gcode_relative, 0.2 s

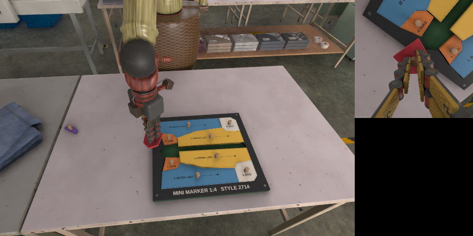R 721 -29 898, -1 0 -100, 70 71 -1, 11. Base. Camera 1087 53 1401, -65 1 -76, 0 100 1

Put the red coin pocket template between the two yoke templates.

G91 G1 X2.7 Y12.9 Z0.3 A0.0 B-0.1 C-13.8 S0.2
